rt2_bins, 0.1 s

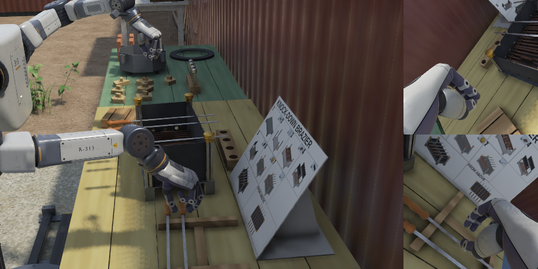R 568 -431 101, -1 0 -100, 100 9 -1, 22, tips 15 28 125, 24 65 125, 7 65 126, -10 40 66, -22 39 60. L 520 302 293, 0 0 -100, -91 42 0, 0, tips 14 -43 122, 23 -49 125, 5 -51 125, -10 -42 60, -21 -40 55. Base. Camera 501 -1454 732, 11 91 -39, 99 -12 -2

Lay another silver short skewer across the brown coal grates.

0 128 122 118 128 128 121 198 128 128 128 128 128 128 128 128 128 128 128 128 128 128 128 128 128 128 128 128 128 255 128 128 128 128 128 128 128 128 128 128 128 128 128 128 128 128 128 128
